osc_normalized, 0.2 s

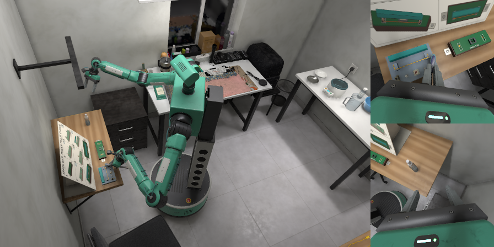R 799 -247 1011, 24 44 -87, 89 -46 1, 70. L 509 293 850, 57 -3 -82, -5 -100 0, 6. Base. Camera 95 1255 2459, -3 -66 -75, -99 -8 11

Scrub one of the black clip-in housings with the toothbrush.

[-0.003, 0.000, 0.002, 0.000, 0.000, 0.000, -0.27, -0.051, 0.091, 0.072, 0.000, 0.000, 0.000, 1.00, 0.000, 0.000, 0.000]
